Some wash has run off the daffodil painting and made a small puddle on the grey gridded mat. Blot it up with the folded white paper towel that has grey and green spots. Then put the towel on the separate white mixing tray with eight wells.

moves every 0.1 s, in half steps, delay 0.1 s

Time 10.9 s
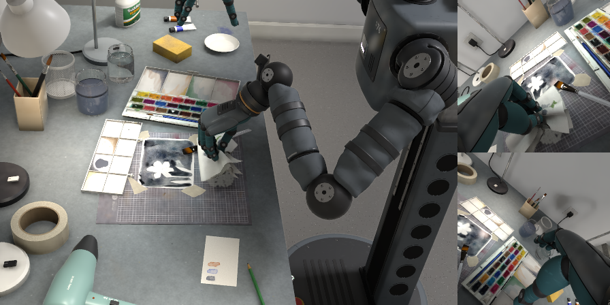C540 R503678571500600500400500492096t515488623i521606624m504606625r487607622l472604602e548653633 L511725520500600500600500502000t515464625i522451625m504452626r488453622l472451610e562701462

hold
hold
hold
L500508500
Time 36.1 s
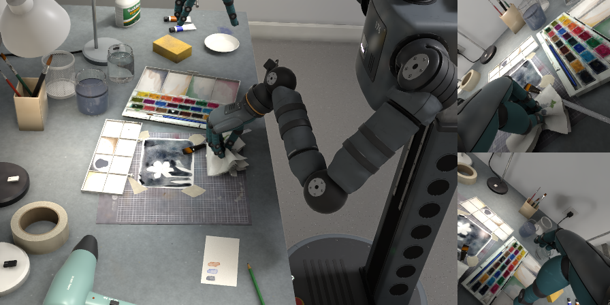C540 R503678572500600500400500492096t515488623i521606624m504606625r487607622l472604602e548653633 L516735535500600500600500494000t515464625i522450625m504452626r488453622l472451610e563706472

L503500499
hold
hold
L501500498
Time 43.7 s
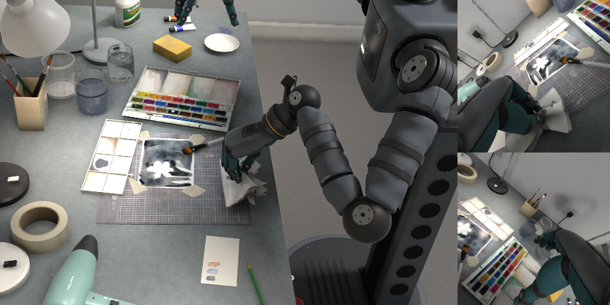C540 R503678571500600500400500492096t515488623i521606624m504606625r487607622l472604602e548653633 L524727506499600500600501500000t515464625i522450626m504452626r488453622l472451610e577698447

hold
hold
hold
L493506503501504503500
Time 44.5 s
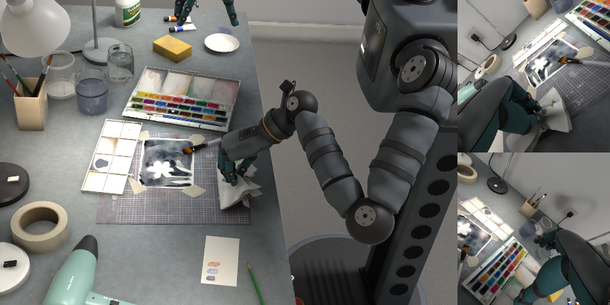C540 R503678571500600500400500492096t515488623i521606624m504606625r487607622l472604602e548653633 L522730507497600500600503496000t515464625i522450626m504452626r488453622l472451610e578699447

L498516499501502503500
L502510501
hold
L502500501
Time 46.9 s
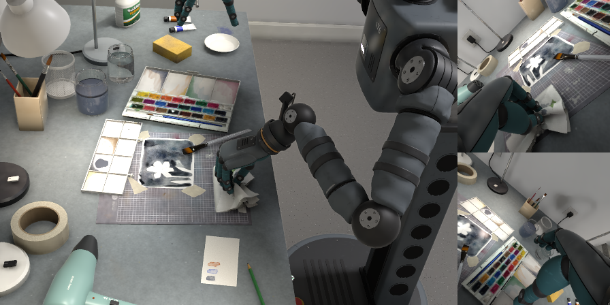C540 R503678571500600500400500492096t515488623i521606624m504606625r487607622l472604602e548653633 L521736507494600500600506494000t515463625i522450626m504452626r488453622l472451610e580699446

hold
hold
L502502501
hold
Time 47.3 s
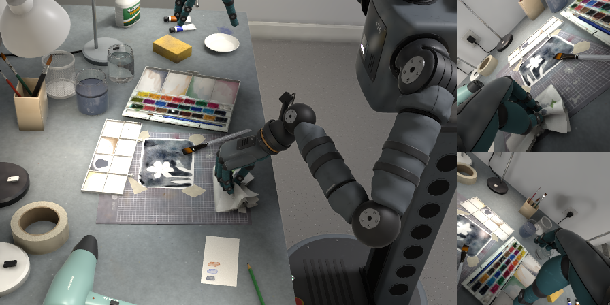C540 R503678571500600500400500492096t515488623i521606624m504606625r487607622l472604602e548653633 L521736507494600500600506494000t515463625i522450626m504452626r488453622l472451610e580699446

hold
hold
hold
L501500498
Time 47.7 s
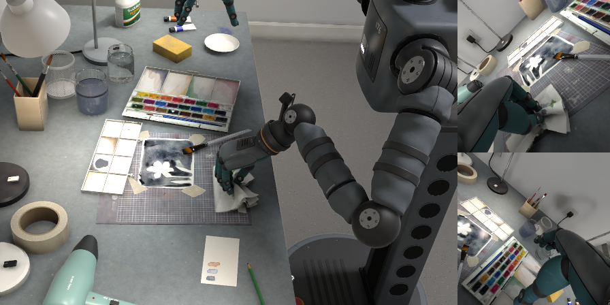C540 R503678571500600500400500492096t515488623i521606624m504606625r487607622l472604602e548653633 L521736508494600500600506494000t515463625i522450626m504452626r488453622l472451610e580700446

hold
hold
hold
L502500501
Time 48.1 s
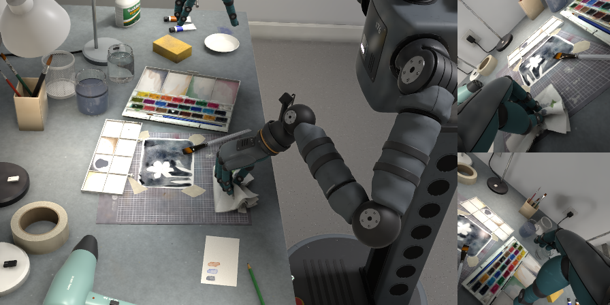C540 R503678571500600500400500492096t515488623i521606624m504606625r487607622l472604602e548653633 L521736507494600501600506494000t515463625i522450626m504452626r488453622l472451610e580699446

hold
hold
L503500499
hold
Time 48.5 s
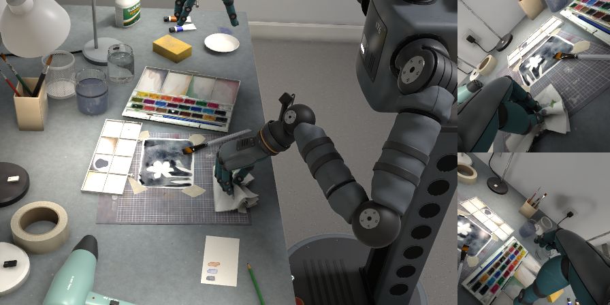C540 R503678571500600500400500492096t515488623i521606624m504606625r487607622l472604602e548653633 L521736508494600500600506494000t515463625i522450626m504452626r488453622l472451610e580700446

hold
hold
hold
hold
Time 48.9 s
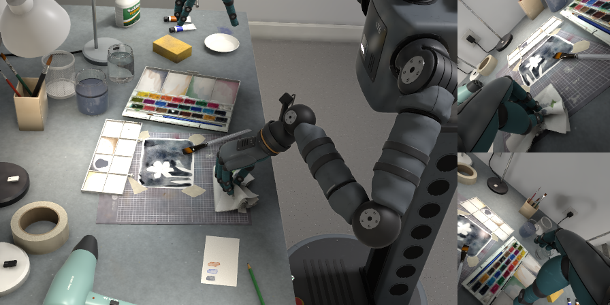C540 R503678571500600500400500492096t515488623i521606624m504606625r487607622l472604602e548653633 L521736507494600500600506494000t515463625i522450626m504452626r488453622l472451610e580700446

L500502500
hold
hold
L503500499
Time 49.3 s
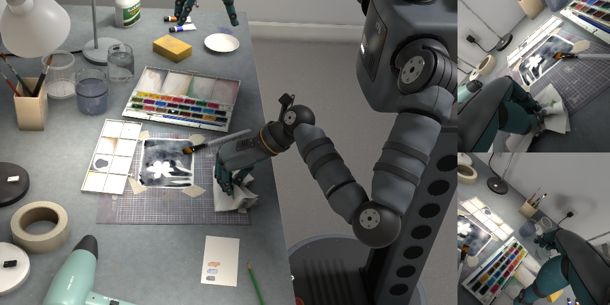C540 R503678571500600500400500492096t515488623i521606624m504606625r487607622l472604602e548653633 L521737507494600500600506494000t515463625i522450626m504452626r488453622l472451610e580700447

hold
hold
hold
hold
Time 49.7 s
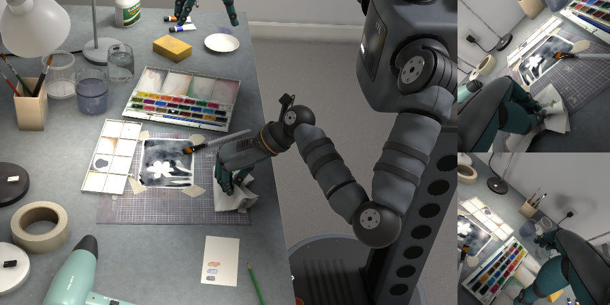C540 R503678571500600500400500492096t515488623i521606624m504606625r487607622l472604602e548653633 L521737507494600500600506494000t515463625i522450626m504452626r488453622l472451610e580700446

hold
L502502501
hold
hold
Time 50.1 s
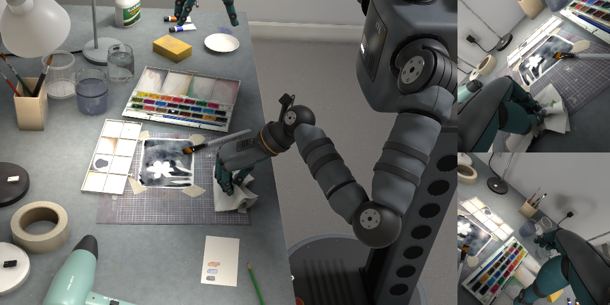C540 R503678571500600500400500492096t515488623i521606624m504606625r487607622l472604602e548653633 L521737508494600500600506494000t515463625i522450626m504452626r488453622l472451610e580700447

hold
hold
L503502499
hold
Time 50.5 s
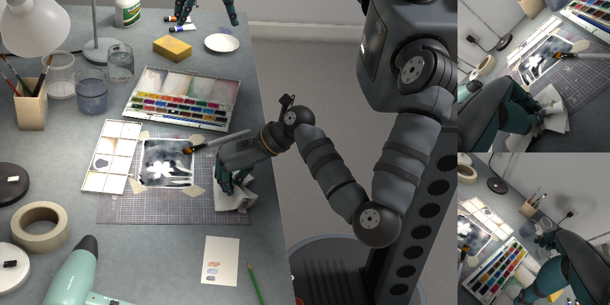C540 R503678571500600500400500492096t515488623i521606624m504606625r487607622l472604602e548653633 L521737508494600500600506494000t515463625i522450626m504452626r488453622l472451610e580700447

hold
hold
hold
hold
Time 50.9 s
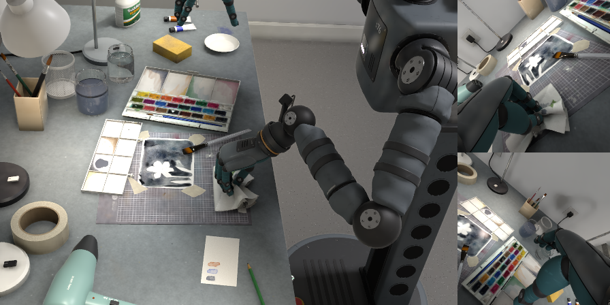C540 R503678571500600500400500492096t515488623i521606624m504606625r487607622l472604602e548653633 L521737507494600500600506494000t515463625i522450626m504452626r488453622l472451610e580700446

hold
L504502501
L506502499
L506502499
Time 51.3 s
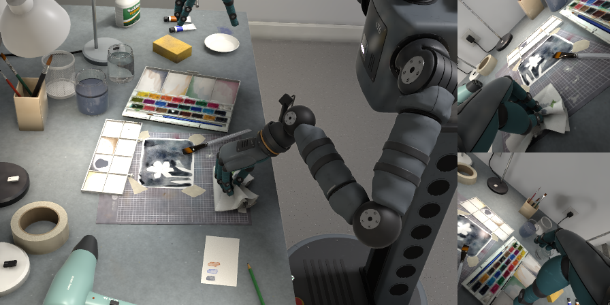C540 R503678571500600500400500492096t515488623i521606624m504606625r487607622l472604602e548653633 L521737507494600500600506494000t515463625i522450626m504452626r488453622l472451610e581700446

L506502499
hold
L506502499
L507502500
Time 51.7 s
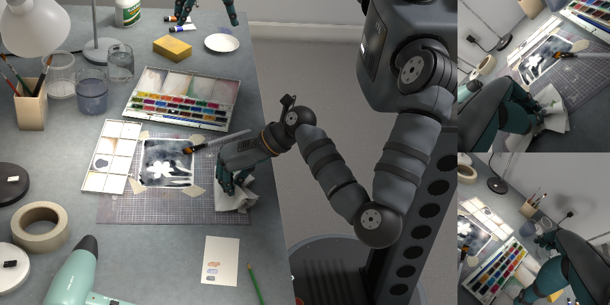C540 R503678571500600500400500492096t515488623i521606624m504606625r487607622l472604602e548653633 L521737507494600500600506494000t515463625i522450626m504452626r488453622l472451610e581700446

hold
L506502499
L506502499
hold
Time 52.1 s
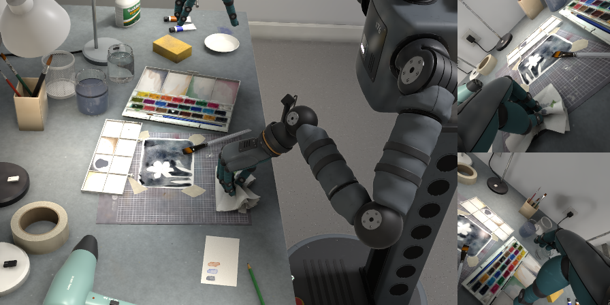C540 R503678571500600500400500492096t515488623i521606624m504606625r487607622l472604602e548653633 L522737507494600500600506494000t515463625i522450626m504452626r488453622l472451610e581700446

L506502499
hold
L506502499
hold
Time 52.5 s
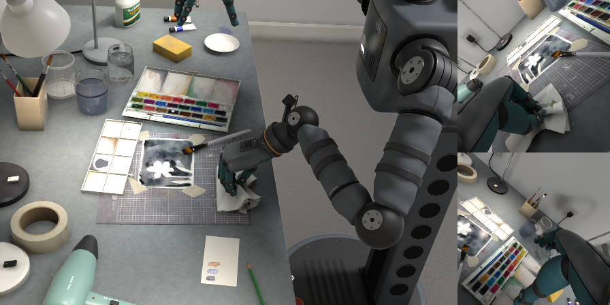C540 R503678571500600500400500492096t515488623i521606624m504606625r487607622l472604602e548653633 L523737507494600500600506494000t515463625i522450626m504452626r488453622l472451610e582700446

L504502501
L506502499
L506502499
hold
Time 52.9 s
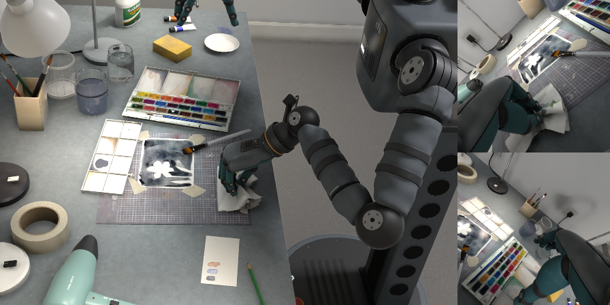C540 R503678571500600500400500492096t515488623i521606624m504606625r487607622l472604602e548653633 L523737507494600500600506494000t515463625i522450626m504452626r488453622l472451610e582700446

hold
hold
hold
hold
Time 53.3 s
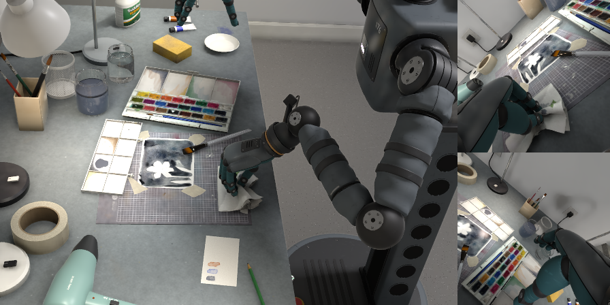C540 R503678571500600500400500492096t515488623i521606624m504606625r487607622l472604602e548653633 L523737507494600500600506494000t515463625i522450626m504452626r488453622l472451610e582700446

hold
L504488501
L504472501
L499454504
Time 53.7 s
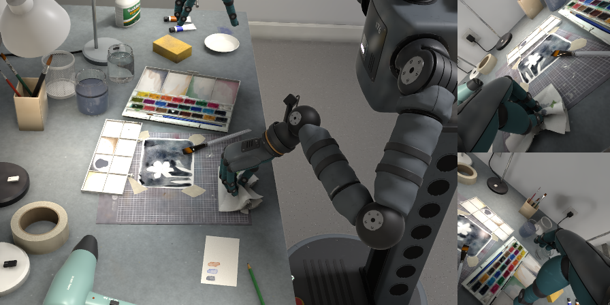C540 R503678571500600500400500492096t515488623i521606624m504606625r487607622l472604602e548653633 L524736507495600500600505494000t515463625i522450626m504452626r488453622l472451610e582700446

L496446509500502500500
L494454527501506498500
L489468546499510497500
L484482557499514497500
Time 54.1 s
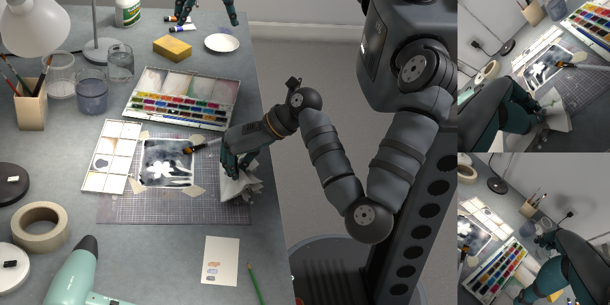C540 R503678571500600500400500492096t515488623i521606624m504606625r487607622l472604602e548653633 L522726512495600501599505491000t515463625i522450626m504452626r488453622l472451610e573699451

L484492561499516497500
L486496561499516497500
L487496556499514497500e458498542
L490496544499512497500
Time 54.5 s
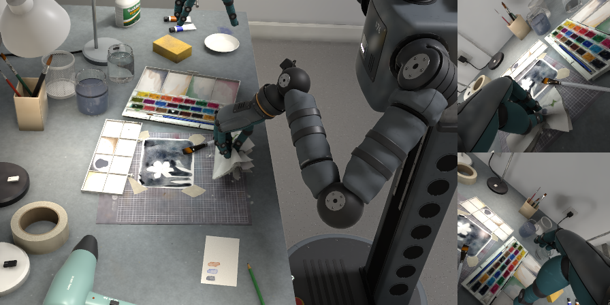C540 R503678571500600500400500492096t515488623i521606624m504606625r487607622l472604602e548653633 L519724523498600500598502481000t515463625i522450626m504452626r488453622l472451610e566701459

L492498531499510497500
L497498515501506498500
hold
hold
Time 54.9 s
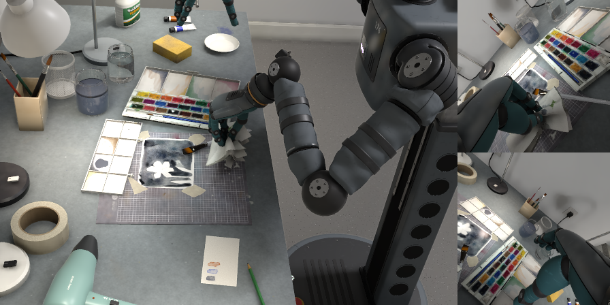C540 R503678572500600500400500492096t515488623i521606624m504606625r487607622l472604602e548653633 L517724531500600500596500474000t515463625i522450626m504452626r488453622l472451610e560700464

hold
hold
hold
L503502499500508500500
